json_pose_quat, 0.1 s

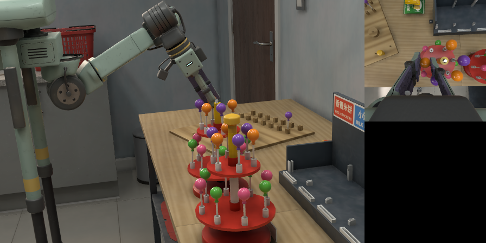R 621 -319 245, 49 2 -87, -3 -100 -4, 22. Base. Camera 358 -1520 544, 14 95 -28, 98 -17 -6
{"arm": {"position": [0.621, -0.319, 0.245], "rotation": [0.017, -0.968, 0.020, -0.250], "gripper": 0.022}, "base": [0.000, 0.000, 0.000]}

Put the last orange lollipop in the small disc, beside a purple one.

{"arm": {"position": [0.621, -0.318, 0.245], "gripper": 0.018}}
